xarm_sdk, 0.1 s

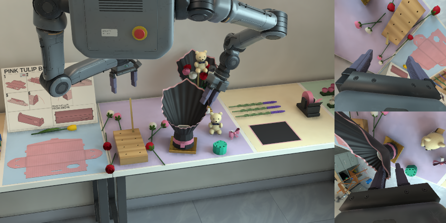R 336 -310 205, -22 44 -87, 46 -74 -49, 30. L 357 52 262, 0 0 -100, -64 77 0, 94. Base. Camera -1530 -168 1227, 87 1 -50, 2 -100 1
right.set_servo_cartesian([335.7, -309.8, 205.1, -150.4, -2.4, 30.9])
right.set_gripper_position(271)
left.set_servo_cartesian([357.4, 51.9, 262.2, -179.9, 0.1, -140.2])
left.set_gripper_position(850)
base.move(0.0, 0.0, 0.0)

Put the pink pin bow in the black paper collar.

right.set_servo_cartesian([336.3, -311.8, 209.1, -150.4, -2.5, 30.8])
base.move(0.0, -0.2, 0.0)
